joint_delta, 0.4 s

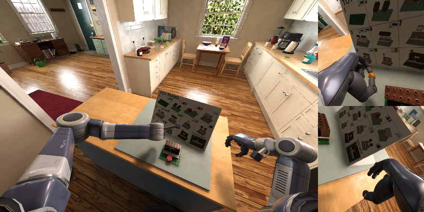R joints 91 28 -51 109 52 -96 -36, 380 -394 1014, 0 1 -100, 95 30 0, 40, tips 15 19 124, 24 74 125, 6 75 125, -10 40 66, -22 39 60. L joints 14 77 -104 93 36 -71 105, 504 -31 979, 3 -19 -98, -99 -14 0, 3, tips 17 -33 106, 19 -59 108, 7 -45 63, -10 -43 56, -22 -42 51. Torso joints 685. Base. Camera 118 -3 1554, 75 -1 -66, -1 -100 0

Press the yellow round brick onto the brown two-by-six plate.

R500499499500499501499499t500500500i500501500m500500500r500500500l500500500 L457472485515464475540497t502487494i502514491m500500500r500500500l500500500 T501
